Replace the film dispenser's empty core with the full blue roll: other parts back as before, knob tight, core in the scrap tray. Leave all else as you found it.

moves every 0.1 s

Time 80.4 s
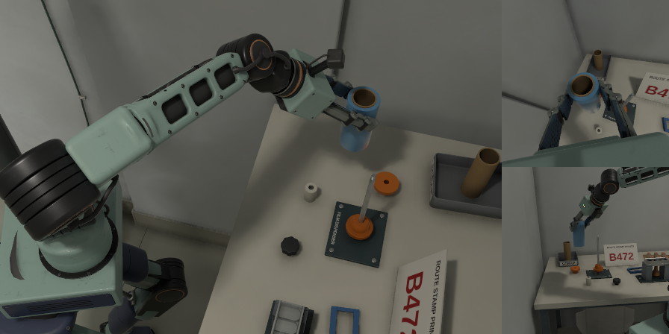C556 R547709423572566520526501403057e439648343

R506472472499519500500
R505474473500519500500
R505478472500519499500
R505481472500520499500
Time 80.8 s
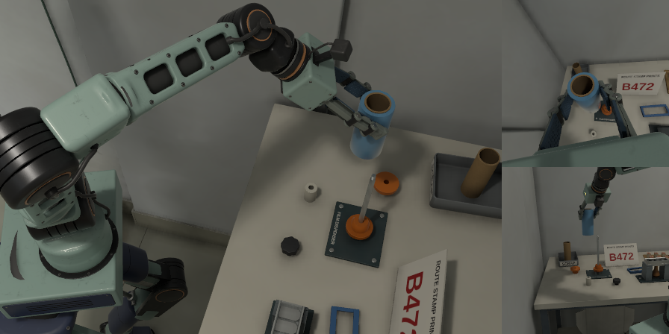C556 R549698410575566498497500400057e433643351

R506486471500520500500e495490525
R505492474500518500500e498492524
R504503479499514500500e498493522
R502512487499509500500e499495517
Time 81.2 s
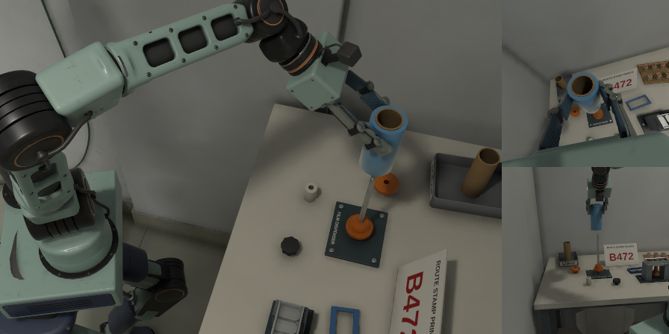C556 R551695399571566478471500404057e432639361

R501510494
hold
R499500500500500500500
hold
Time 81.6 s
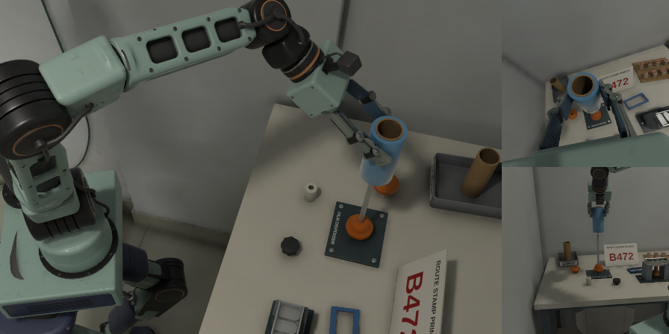C556 R551698398571566475467500406057e431639364

hold
hold
R500514501
R500530501
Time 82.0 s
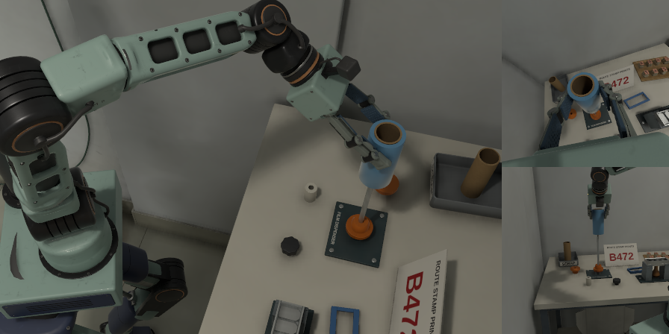C556 R552702398571566475467500406057e432638365

R500540501e503498514
R500544501e508500512
R500547501e516502505
R499548501
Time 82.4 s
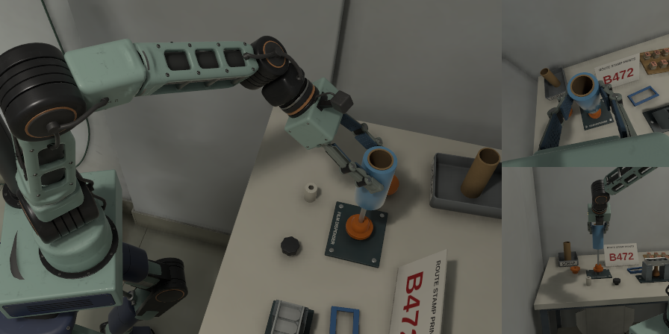C556 R552721398571566475467500406057e435638370

R499548501
R499546501
R500538501
R500527500
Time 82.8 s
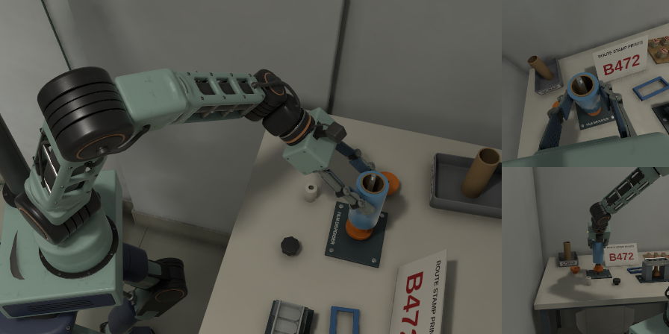C556 R552738398571566475467500406057e449643365

R499521500
R499516500
R499514500
R500517500
